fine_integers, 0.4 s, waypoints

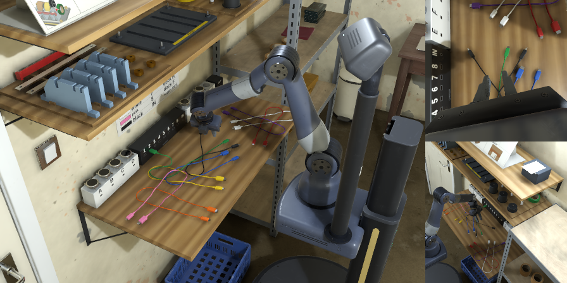R 520 -25 1012, 11 -46 -88, -98 -19 -2, 28. Base. Camera -216 1256 2085, 39 -69 -60, -88 -48 -1
52007,-2461,101230,21437,-17833,5608,2788,0,0,0

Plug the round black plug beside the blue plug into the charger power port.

45953,-8804,99186,15164,-22538,3954,2788,0,0,1
